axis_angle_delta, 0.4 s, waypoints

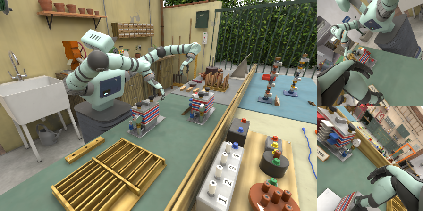R 502 59 180, 0 0 -100, 99 -12 0, 50, tips 20 8 105, 20 71 105, 5 70 105. L 500 436 251, 0 0 -100, 26 97 0, 48, tips 13 -9 104, 20 -70 105, 5 -70 105. Base. Camera 989 -634 537, -52 74 -44, 83 56 -3

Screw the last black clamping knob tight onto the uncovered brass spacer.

right position: -2.4 -2.6 -0.1; rotation: -0.06 -0.48 0.87 0.3; gripper: 4.8; thumb: -1.1 0.1 -0.1; index: 0.0 0.0 0.0; middle: 0.0 0.1 0.0
left position: -0.1 -0.2 0.1; rotation: 0.98 -0.19 0.05 0.1; gripper: 4.8; thumb: 0.0 0.0 0.0; middle: -0.1 -0.1 0.0
base: 0.0 0.0 0.0
